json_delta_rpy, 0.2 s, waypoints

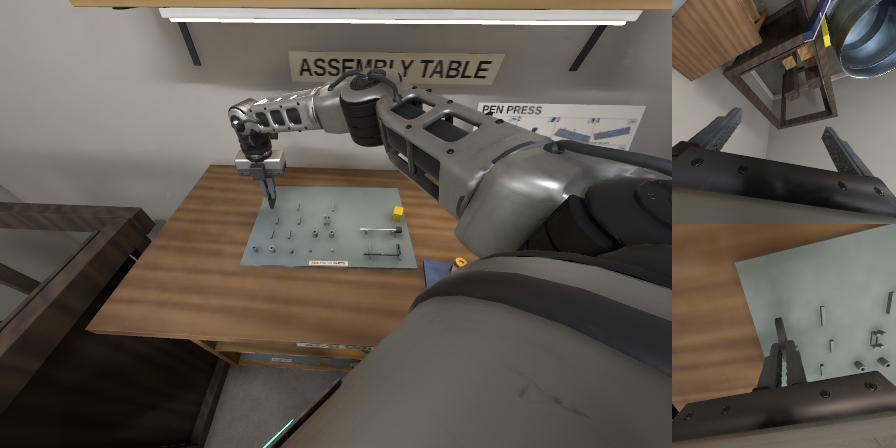R 598 -208 929, 0 0 -100, -62 -78 0, 8. L 380 342 1440, 44 16 -88, -19 98 8, 110. Base. Head -39 48. Camera 102 -49 1338, 52 -42 -74, -62 -78 0

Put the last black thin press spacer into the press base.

{"right": {"position": {"x": 0.0, "y": 0.0, "z": 27.0}, "rotation": {"roll": 0.0, "pitch": 0.1, "yaw": 0.1}, "grip": 0.00}, "head": {"pan": 0.1, "tilt": 0.1}}
